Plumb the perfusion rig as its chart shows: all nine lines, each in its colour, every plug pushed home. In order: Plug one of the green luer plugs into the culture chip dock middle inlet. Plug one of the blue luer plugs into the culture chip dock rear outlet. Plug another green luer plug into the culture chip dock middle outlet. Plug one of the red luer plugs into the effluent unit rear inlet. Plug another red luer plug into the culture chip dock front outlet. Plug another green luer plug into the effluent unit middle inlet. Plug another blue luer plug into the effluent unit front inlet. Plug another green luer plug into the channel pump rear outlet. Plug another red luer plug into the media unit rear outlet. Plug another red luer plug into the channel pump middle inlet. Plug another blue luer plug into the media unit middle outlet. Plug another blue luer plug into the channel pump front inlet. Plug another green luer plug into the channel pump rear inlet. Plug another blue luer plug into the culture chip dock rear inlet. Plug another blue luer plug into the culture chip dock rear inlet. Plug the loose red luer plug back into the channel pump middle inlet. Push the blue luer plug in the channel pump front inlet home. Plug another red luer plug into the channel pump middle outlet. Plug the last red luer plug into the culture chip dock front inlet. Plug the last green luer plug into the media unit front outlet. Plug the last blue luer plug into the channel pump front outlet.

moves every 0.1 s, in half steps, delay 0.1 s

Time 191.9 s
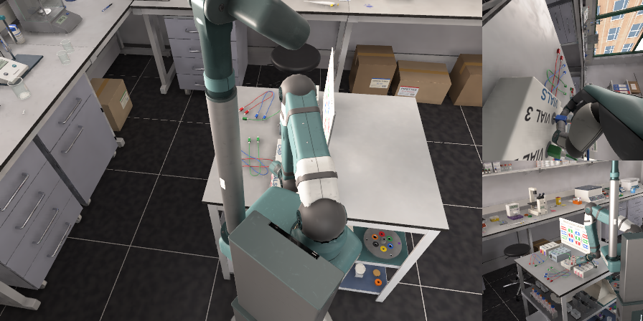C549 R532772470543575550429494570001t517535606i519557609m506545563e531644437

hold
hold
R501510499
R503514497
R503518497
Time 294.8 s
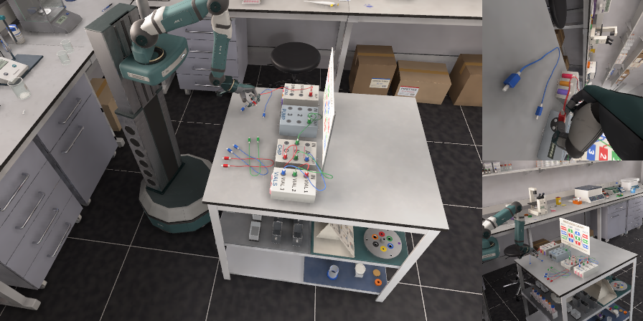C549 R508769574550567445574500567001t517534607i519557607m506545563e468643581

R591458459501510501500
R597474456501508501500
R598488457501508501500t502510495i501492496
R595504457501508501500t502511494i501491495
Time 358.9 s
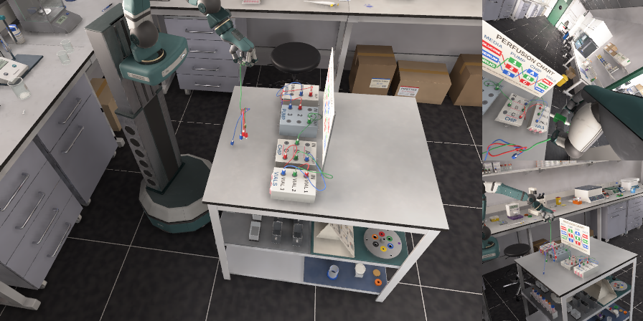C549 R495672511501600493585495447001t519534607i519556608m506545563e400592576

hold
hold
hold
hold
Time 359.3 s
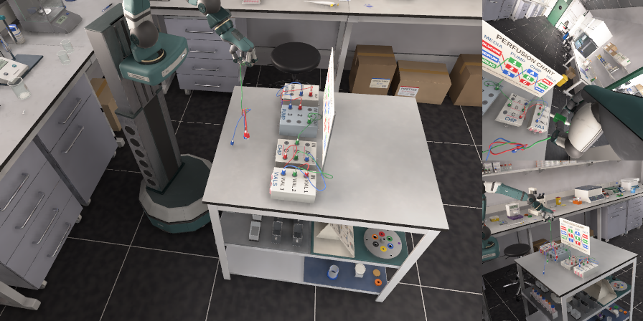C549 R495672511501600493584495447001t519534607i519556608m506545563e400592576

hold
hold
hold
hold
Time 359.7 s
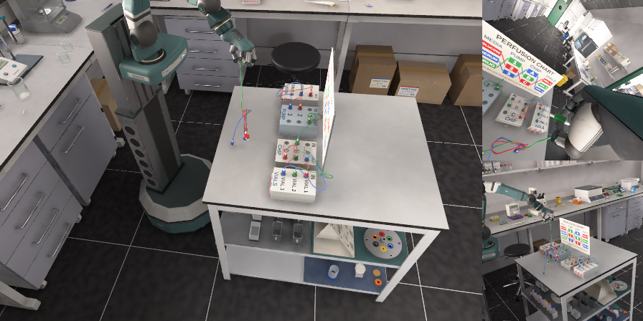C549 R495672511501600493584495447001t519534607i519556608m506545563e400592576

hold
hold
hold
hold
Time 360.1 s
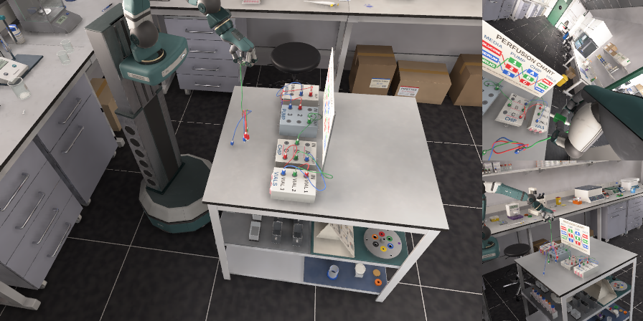C549 R495672511501600493584495447001t519534607i519556608m506545563e400592576

hold
hold
hold
hold
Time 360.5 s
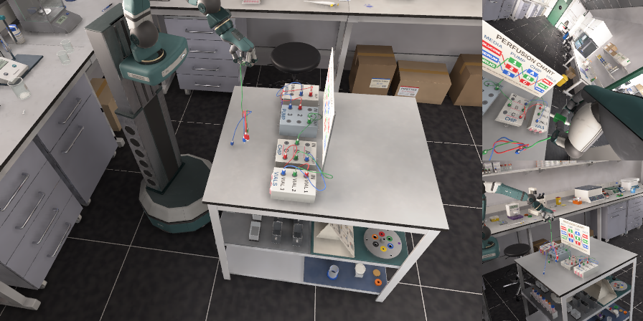C549 R495672511501600493584495447001t519534607i519556608m506545563e400592576

hold
hold
hold
hold
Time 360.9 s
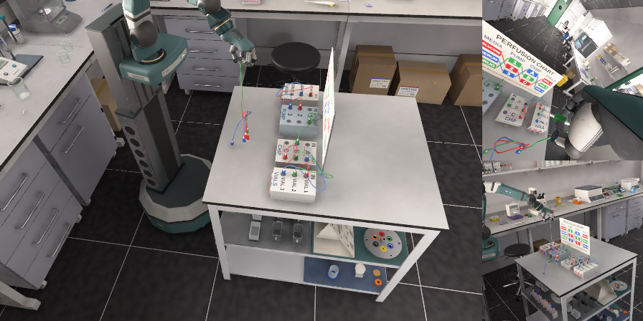C549 R495672511501600493584495447001t519534607i519556608m506545563e400592576

hold
Rt500517489
hold
hold
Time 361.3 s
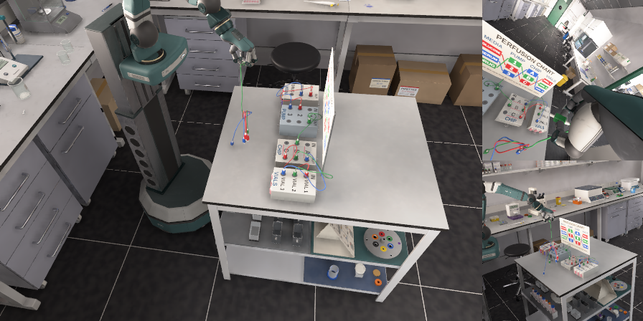C549 R495672511501600493584495447001t518534607i519556608m506545563e400592576

hold
hold
hold
hold
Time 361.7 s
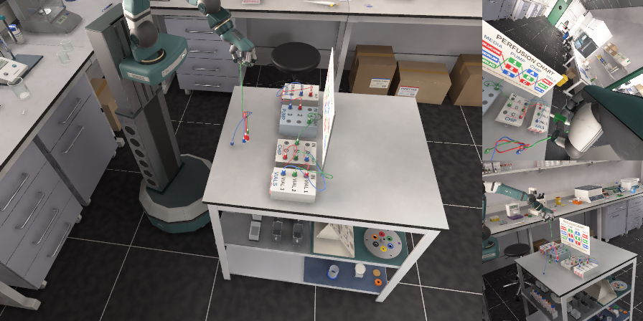C549 R495672511501600493584495447001t518534607i519556608m506545563e400592576

hold
hold
hold
hold
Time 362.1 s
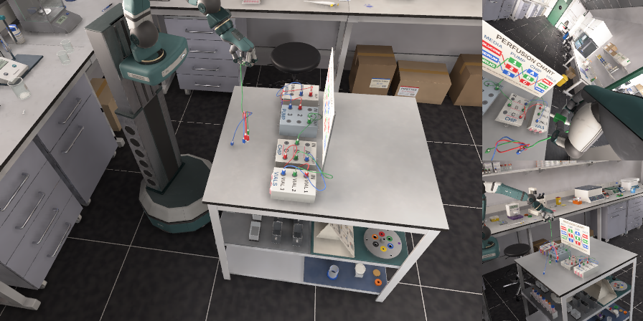C549 R495672511501600493584495447001t518534607i519556608m506545563e400592576

hold
R504508496
R509518492
R517534486
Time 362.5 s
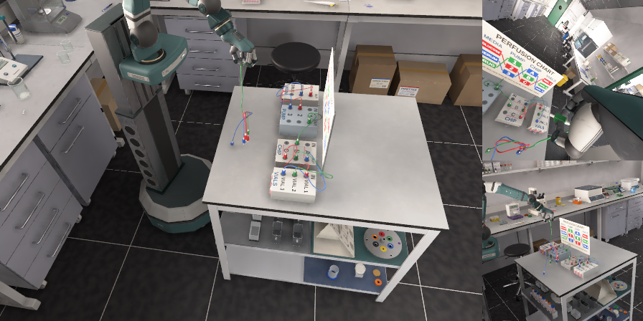C549 R495673511501600493584495447001t518534607i519556608m506545563e401592576

R526548481
R529558478
R529560478
R524558482
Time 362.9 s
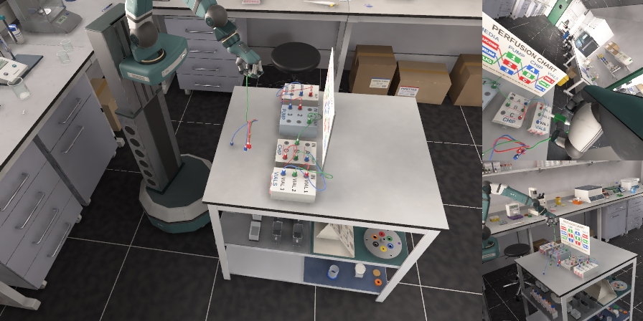C549 R500684507501600493584495447001t518534607i519556608m506545563e408594571

R519558487
R507554502500498500500
R496554516
R486552525
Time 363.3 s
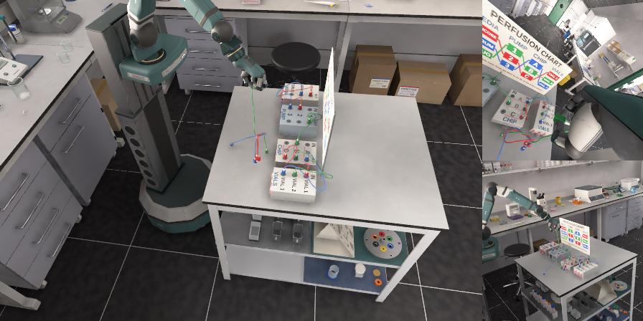C549 R503695505501600493585496447001t518534607i519556608m506545563e415597565

R481550529499498499500
R483550531499496499500
R484550532
R484550535503498500500
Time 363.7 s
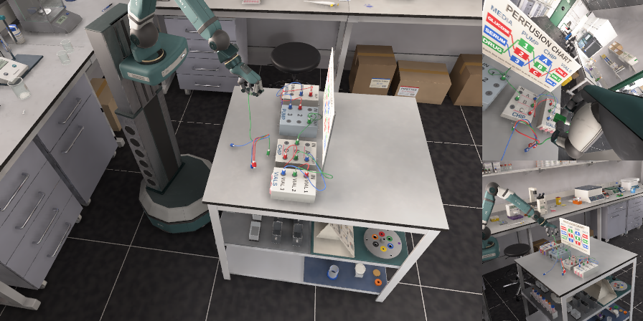C549 R500706511502600492586495449001t518534607i519556608m506545563e417598565

R483550539504500499500
R485548542506500497500
R485546545506500497500
R487546547506500497500
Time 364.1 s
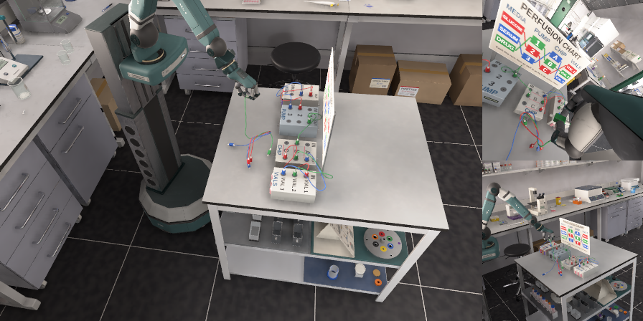C549 R497716519503600495586495449001t518534607i519556608m506545563e419599565

R487548547506502497500
R487548547507500496500
R485546545
R487546547506500497500
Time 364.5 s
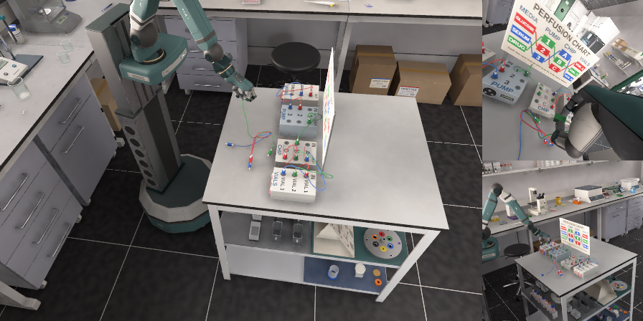C549 R493726529505600499585495448001t518534607i519556608m506545563e423600565

R488546548507500496500
R489548549507500496500
R491548551507500496500
R492548552509500494500t499517490
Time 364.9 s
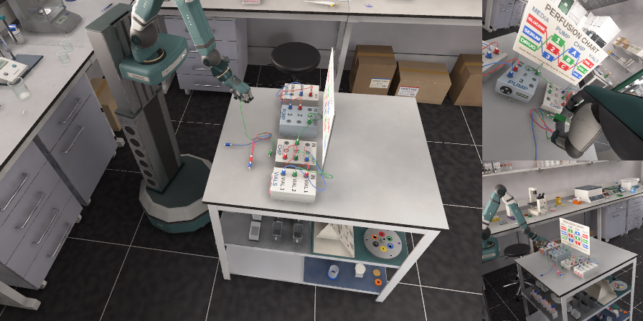C549 R491736539507600503585495448001t518534607i519556608m506545563e429604564

R494546554507500493500
R494546554507498493500
R495546555509498494500
R495548555510498496500
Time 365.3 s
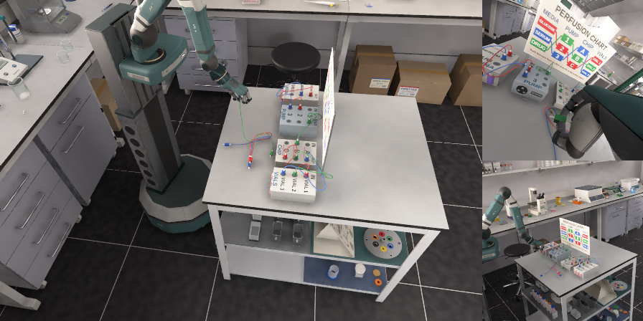C549 R489746550512599508585494448001t517534606i519556609m506545563e438609564

R495548555509498494500
R495546552509498494500
R495542549509498494500
R497532537507498496500
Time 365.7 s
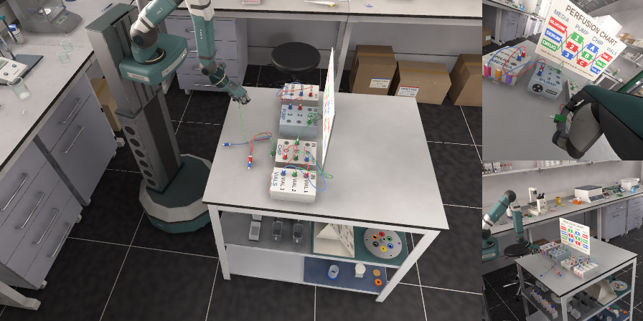C549 R488756561515598514586495449001t516534606i519556609m506545563e448617566

R497520525
R498510513
hold
hold
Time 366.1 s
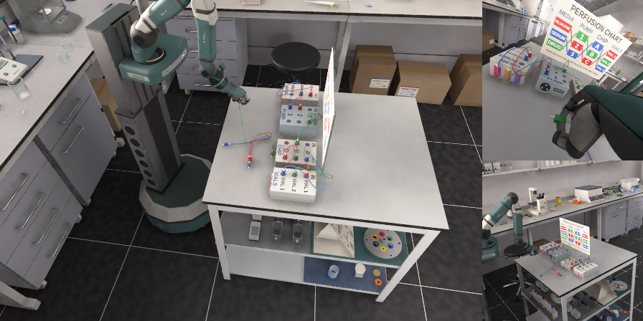C549 R488760565516597517586495449001t516534606i519556609m506545563e454622567

hold
hold
hold
hold
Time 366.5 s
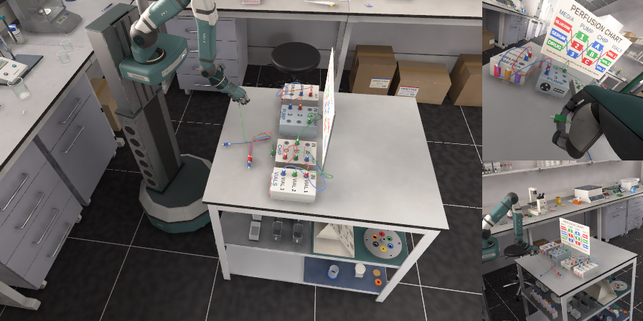C549 R488760565516597517586495449001t516534606i519556609m506545563e454623567

hold
hold
hold
hold
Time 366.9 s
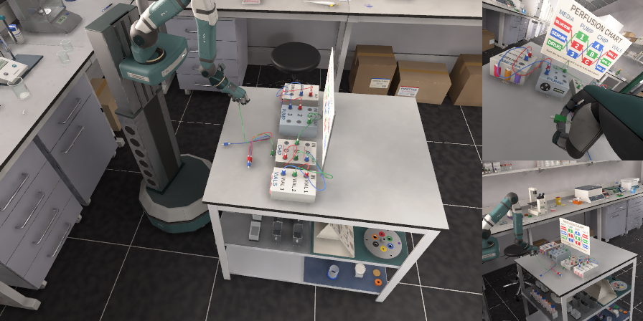C549 R488760565516597517586495449001t516534606i519556609m506545563e454623567

hold
hold
hold
hold
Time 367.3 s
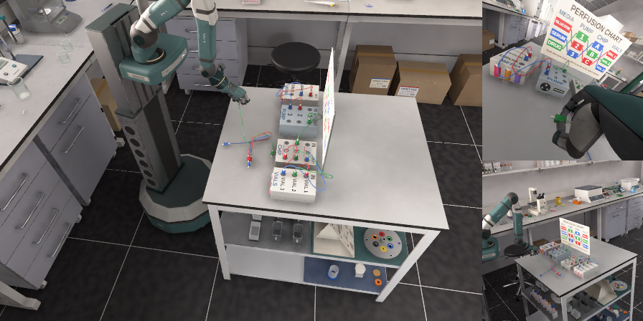C549 R488760565516597517586495449001t516534606i519556609m506545563e454623567

hold
hold
hold
hold
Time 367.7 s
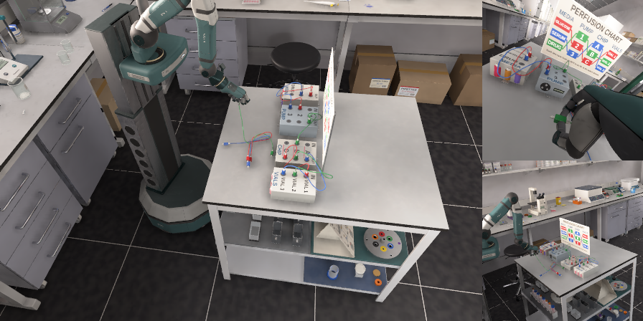C549 R488760565516597517586495449001t516534606i519556609m506545563e454623567

hold
hold
hold
hold
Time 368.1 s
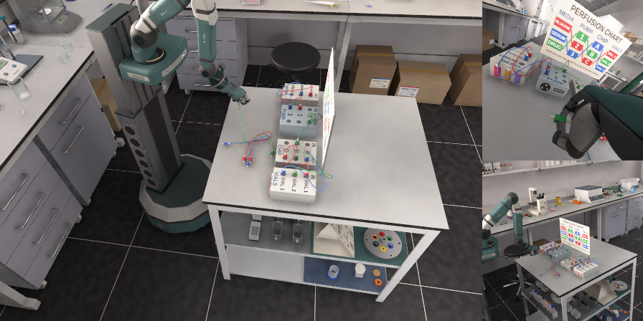C549 R488760565516597517586495449001t516534606i519556609m506545563e454623567

hold
hold
hold
hold
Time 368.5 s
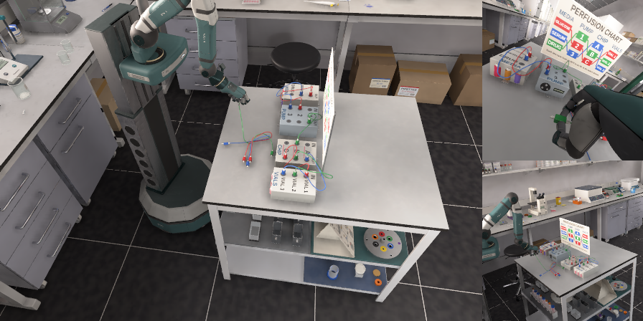C549 R488760565516597517586495449001t516534606i519556609m506545563e454623567

Rt502516490i503483488
hold
hold
hold
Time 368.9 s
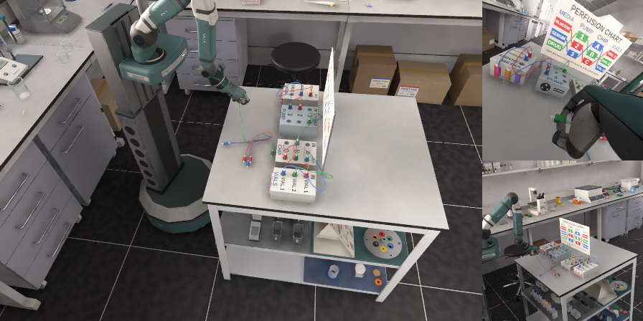C549 R488760565516597517586495449001t516534606i519556608m506545563e454623567

hold
hold
hold
hold
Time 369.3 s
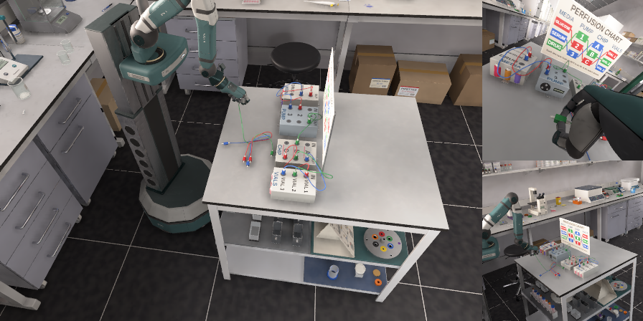C549 R488760565516597517586495449001t516534606i519556608m506545563e454623567

hold
hold
hold
hold
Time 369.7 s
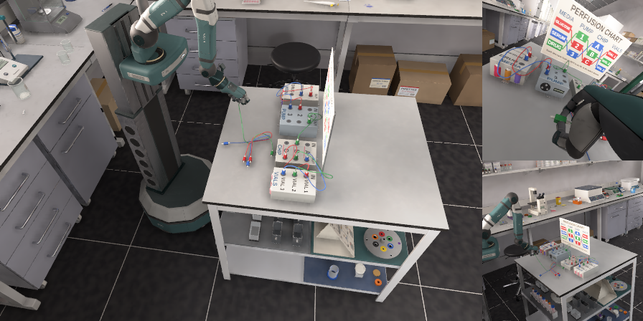C549 R488760565516597517586495449001t516534606i519556608m506545563e454623567

hold
hold
hold
hold
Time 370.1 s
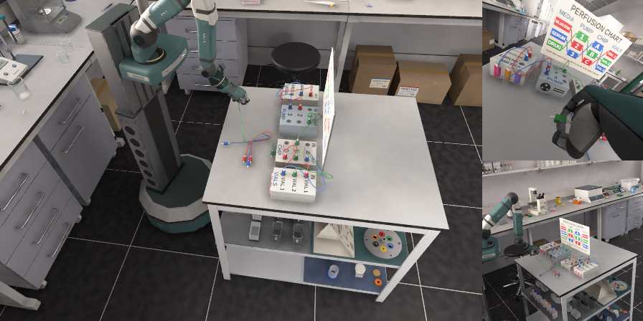C549 R488760565516597517586495449001t516534606i519556608m506545563e454623567

hold
hold
hold
hold
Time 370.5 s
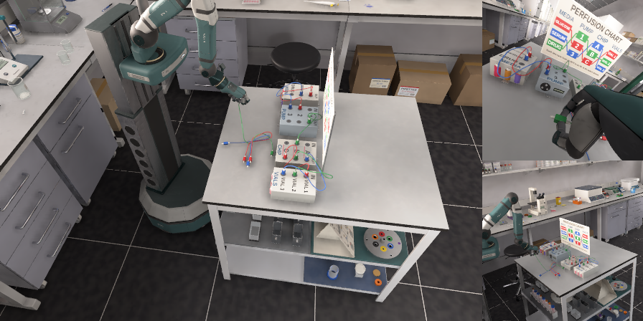C549 R488760565516597517586495449001t516534606i519556608m506545563e454623567

hold
hold
hold
hold
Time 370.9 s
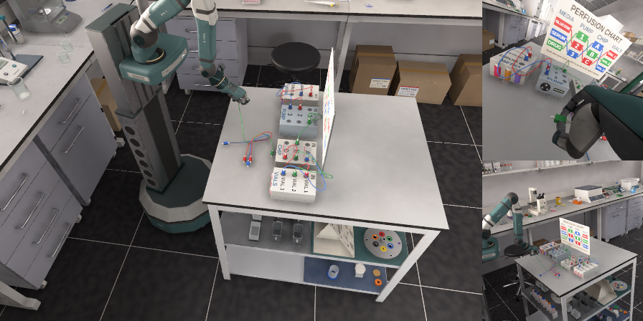C549 R488760565516597517586495449001t516534606i519556608m506545563e454623567

hold
hold
hold
hold
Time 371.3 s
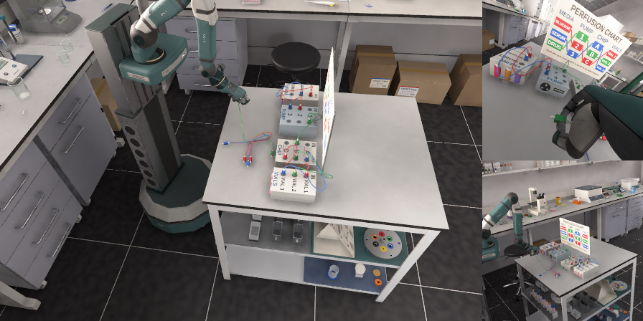C549 R488760565516597517586495449001t516534606i519556608m506545563e454623567

hold
hold
hold
hold
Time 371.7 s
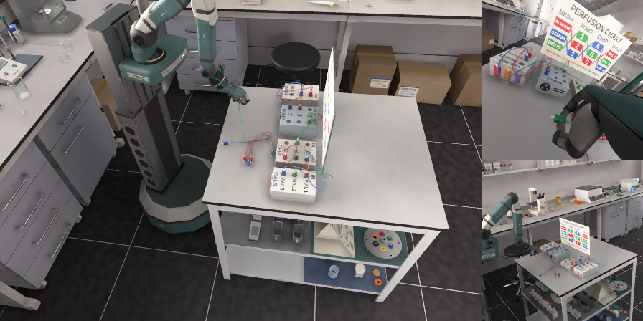C549 R488760565516597517586495449001t516534606i519556608m506545563e454623567

hold
hold
hold
hold
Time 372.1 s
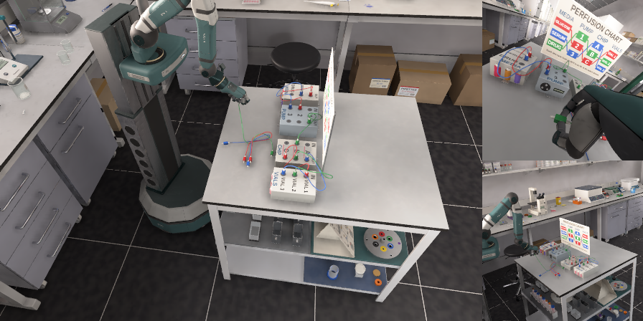C549 R488760565516597517586495449001t516534606i519556608m506545563e454623567

R494500494500502500500
R486502486499504501500
R475504471499506504500t503516491
R465504459497508506500
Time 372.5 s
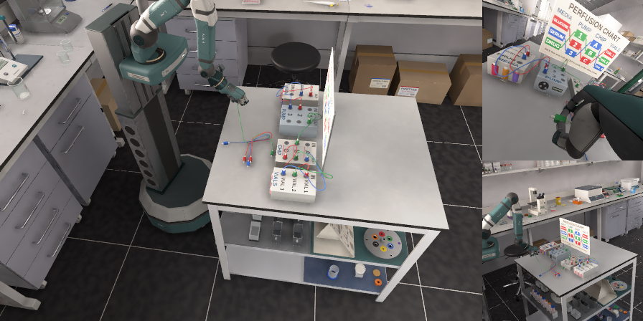C549 R485760562515598516585495447001t517534606i519556608m506545563e453623565

R458506451497510508500
R458506449497512508500
R458506446497512508500
R460506444497512508500
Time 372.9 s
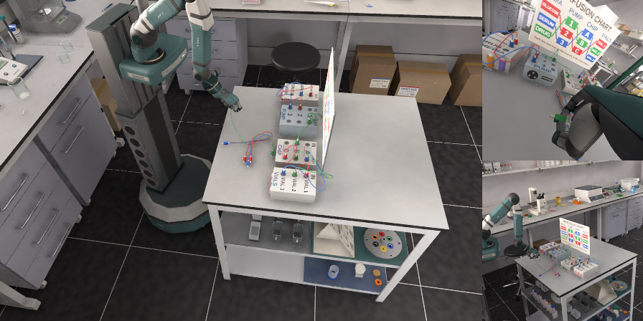C549 R478761553512598513581498441001t517534606i519556608m506545563e451622560

R468508442497514508500
R477508436498512507500
R484508432497512508500
R485508431497512508500
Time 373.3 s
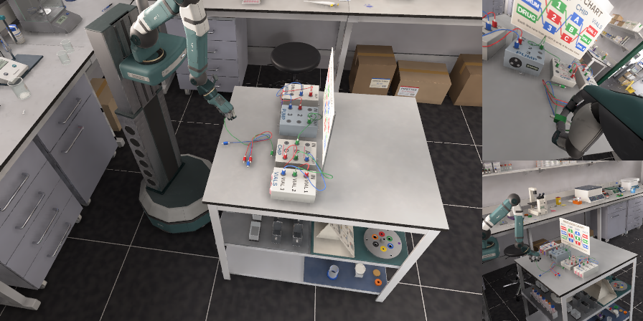C549 R472763541507599511576502434001t517534606i519556608m506545563e447622551

R488508433498510507500
R489508438498508507500
R491506450498506507500
R492504466499504504500
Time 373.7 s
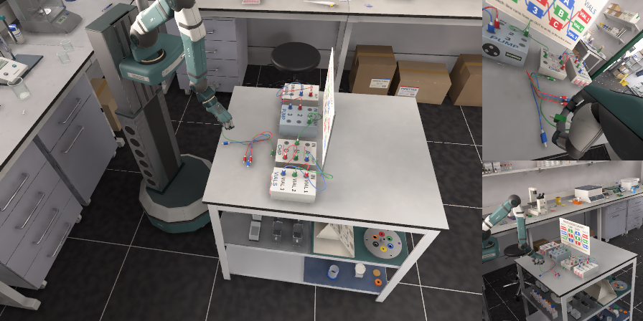C549 R470765529503599510571505429001t517534606i519556608m506545563e443623544

R496500482
hold
hold
hold
R498504510501500499500
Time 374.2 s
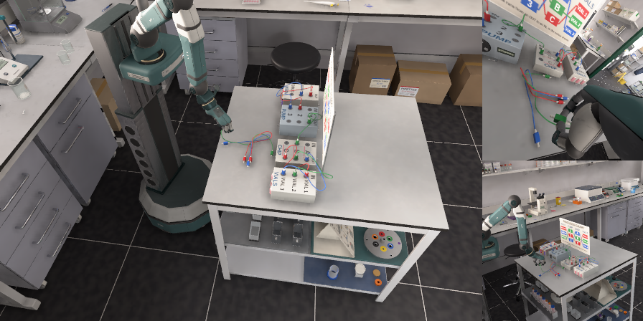C549 R469765525502600509570506429001t517534606i519556608m506545563e441623542

R497508523501500496500
R497514542502500493500
R495518558502498490500
R493522571502496487500
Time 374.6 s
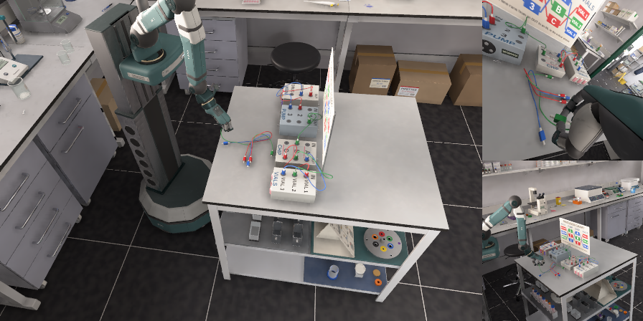C549 R469766530504599510570504429001t517534606i519556608m506545563e444625543

R495524572503496486500
R498524572503496486500
R499522571504494487500
R503518567506494489500
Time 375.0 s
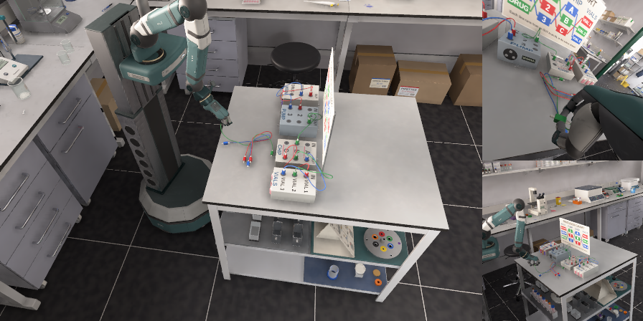C549 R468771544513598512572499431001t517534606i519556608m506545563e453634546

R506516561506494489500
R508516559507492490500
R509516558506492492500
R511514557507492490500
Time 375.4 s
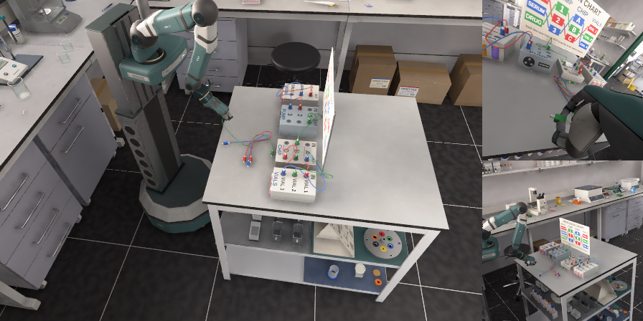C549 R469774557520597517575496434001t517534606i519556608m506545563e461642553

R511514557507492490500
R508514557507490493500
R509512555507490493500
R511508554507490493500
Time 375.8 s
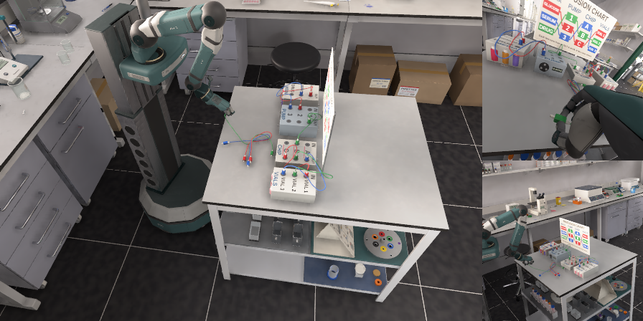C549 R471778570524594523579494439001t517534606i519556608m506545563e469651564

R512508552506488494500
R512506550504488496500
R512504550506488497500
R512502550506488497500
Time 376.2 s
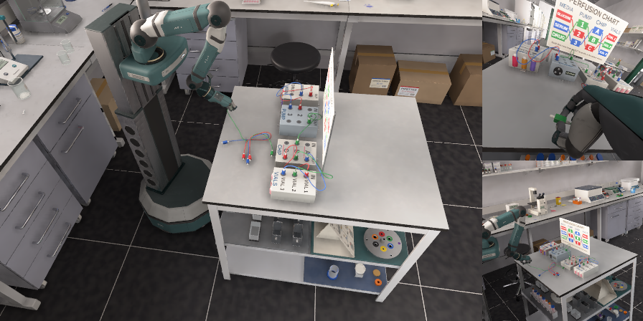C549 R473779579526592528583494445001t517534606i519556608m506545563e471653572

R514504548504488496500
R512504547503488497500
R512504547504488499500
R512502550506488497500
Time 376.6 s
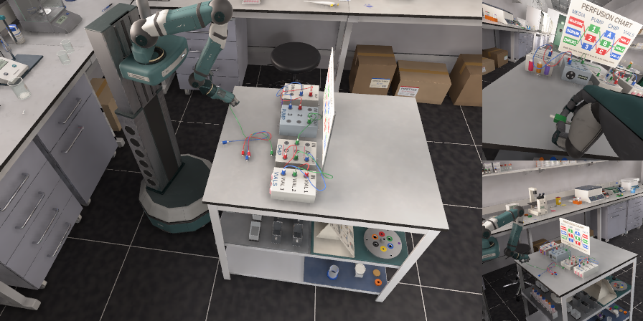C549 R476780589525591533588493452001t517534606i519556608m506545563e472654582

R512504550506490497500
R512504547506490497500
R511504543504490499500
R507502533503492500500
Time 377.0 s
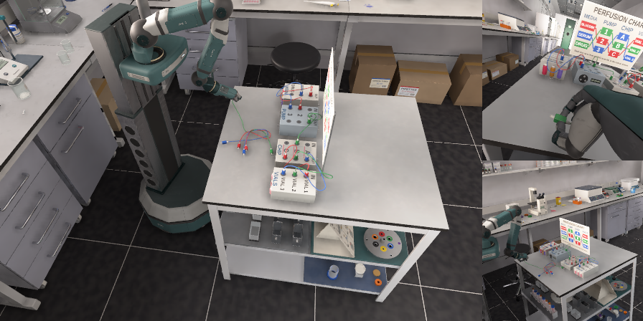C549 R478780599524589538591493459001t517534606i519556608m506545563e472655591

R505500523503496500500
R503500511501498499500
hold
hold
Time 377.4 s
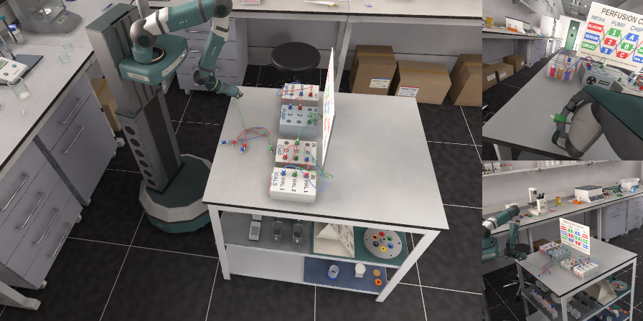C549 R479781604522589541592494462001t517534606i519556608m506545563e472655595

hold
hold
hold
hold
